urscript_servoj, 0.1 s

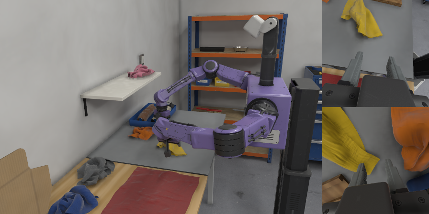R joints 111 18 38 68 -29 -71 -23, 615 -193 53, 0 0 -100, 95 -32 0, 40. L joints 106 73 65 114 -28 -63 -52, 451 170 147, 0 -74 -67, -100 0 0, 50. Torso joints 716. Base. Camera 148 1323 732, 28 -90 -32, -96 -29 -3
servoj([1.9365, 0.3124, 0.6555, 1.1814, -0.5127, -1.2404, -0.4002]) # right
rq_move(146) # right
servoj([1.8434, 1.2692, 1.1409, 1.9906, -0.4860, -1.0916, -0.9157]) # left
rq_move(120) # left
set_torso([0.716])
set_base([0.000, 0.000, 0.0000])

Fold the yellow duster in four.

servoj([1.9092, 0.3091, 0.6508, 1.1680, -0.5248, -1.2175, -0.4127]) # right
rq_move(157) # right
servoj([1.8433, 1.2683, 1.1410, 1.9901, -0.4860, -1.0913, -0.9157]) # left
set_base([0.000, 0.000, 0.0002])
